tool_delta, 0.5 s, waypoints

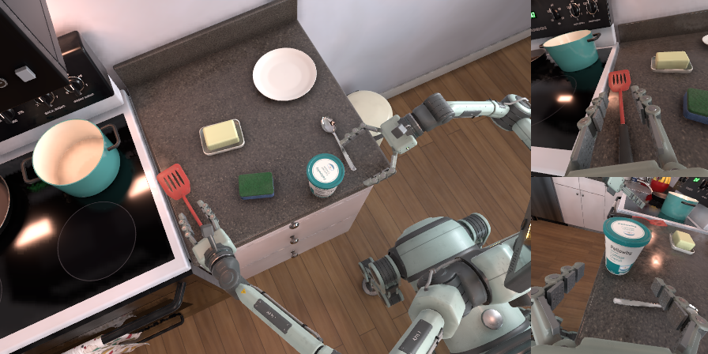R 163 938 403, -81 47 -36, -41 0 91, 116. L -253 925 270, -52 40 76, 82 -4 58, 45. Camera 1007, -7 93 37, 100 7 0

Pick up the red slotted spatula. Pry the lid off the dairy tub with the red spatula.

R530501585 L457493552497497506500
